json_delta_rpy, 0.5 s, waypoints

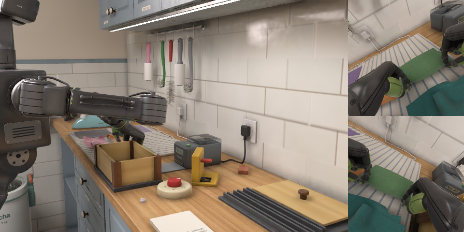R 456 -67 32, 6 23 -97, 96 -27 0, 0, tips 16 41 123, 16 56 124, 7 45 63, -10 43 57, -22 42 52. L 493 69 32, -7 -23 -97, -96 27 1, 0, tips 17 -41 123, 18 -55 125, 7 -45 63, -10 -43 56, -22 -42 51. Base. Camera -303 -1184 406, 65 74 -17, 75 -66 -1

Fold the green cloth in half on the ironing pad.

{"right": {"position": {"x": -0.6, "y": 0.3, "z": -2.0}, "rotation": {"roll": 0.5, "pitch": -0.2, "yaw": -0.4}, "thumb": {"thumb_x": -0.6, "thumb_y": -2.1, "thumb_z": 0.2}, "index": {"index_x": -0.4, "index_y": 1.2, "index_z": -0.1}, "middle": {"middle_x": 0.0, "middle_y": -0.5, "middle_z": 1.5}, "ring": {"ring_x": 0.0, "ring_y": -1.0, "ring_z": 2.0}, "little": {"little_x": 0.7, "little_y": -1.0, "little_z": 1.5}}, "left": {"position": {"x": -1.1, "y": 0.2, "z": -1.2}, "rotation": {"roll": -0.1, "pitch": -0.2, "yaw": -0.5}, "thumb": {"thumb_x": -0.5, "thumb_y": -5.0, "thumb_z": -2.5}, "index": {"index_x": 0.0, "index_y": 7.0, "index_z": -2.5}, "middle": {"middle_x": 0.0, "middle_y": 1.0, "middle_z": 3.0}, "ring": {"ring_x": 0.0, "ring_y": 0.0, "ring_z": 2.0}, "little": {"little_x": 0.5, "little_y": 1.0, "little_z": 2.5}}, "base": {"forward": -0.1, "left": 0.1, "turn_left": 0.0}}
